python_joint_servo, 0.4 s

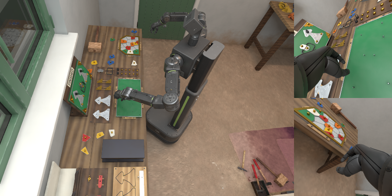R joints 83 69 -93 101 85 -43 1, 541 -291 78, 0 1 -100, 85 53 0, 10, tips 13 24 104, 13 55 105, 5 37 62, -9 34 56, -18 33 50. L joints 84 128 -105 120 98 -36 -24, 270 506 58, 0 -1 -100, -99 13 0, 10, tips 13 -23 105, 13 -56 106, 6 -36 62, -9 -34 55, -18 -33 50. Torso joints 663. Base. Camera -271 1123 1251, 27 -51 -81, -79 -60 11
right.servo_j([1.444, 1.199, -1.629, 1.766, 1.484, -0.755, 0.015])
right.gripper.move(0.010)
right.move_thumb(0.013, 0.024, 0.104)
right.move_index(0.013, 0.055, 0.105)
right.move_middle(0.005, 0.037, 0.062)
right.move_ring(-0.009, 0.034, 0.056)
right.move_little(-0.018, 0.033, 0.050)
left.servo_j([1.466, 2.226, -1.833, 2.094, 1.713, -0.629, -0.410])
left.gripper.move(0.010)
left.move_thumb(0.013, -0.023, 0.105)
left.move_index(0.013, -0.056, 0.106)
left.move_middle(0.006, -0.036, 0.062)
left.move_ring(-0.009, -0.034, 0.055)
left.move_little(-0.018, -0.033, 0.050)
torso.move(0.663)
base.move(0.000, 0.000, 0.000)

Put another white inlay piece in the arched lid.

right.servo_j([1.443, 1.198, -1.630, 1.764, 1.483, -0.754, 0.016])
right.move_ring(-0.009, 0.034, 0.055)
left.servo_j([1.684, 2.244, -1.861, 1.498, 2.101, -1.003, -1.110])
left.move_index(0.012, -0.056, 0.106)
left.move_middle(0.005, -0.036, 0.061)
